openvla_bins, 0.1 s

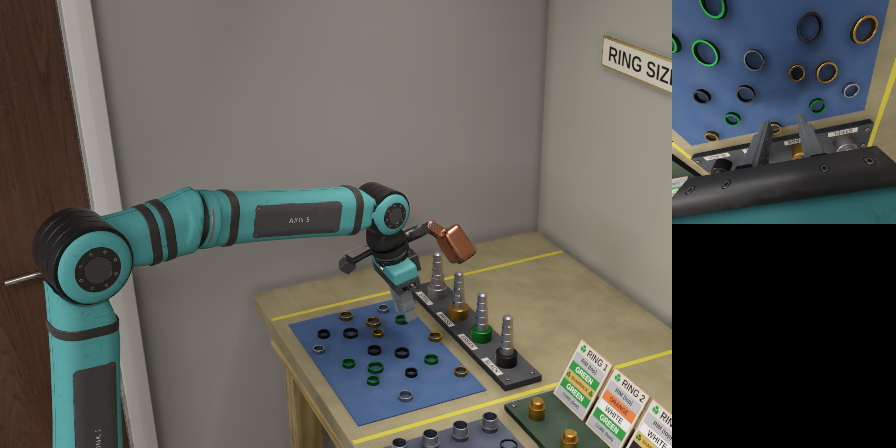R 131 161 1840, 24 84 49, -36 -39 85, 34. Camera 999, -4 -90 -43

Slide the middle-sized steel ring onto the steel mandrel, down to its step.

127 137 113 128 128 128 79
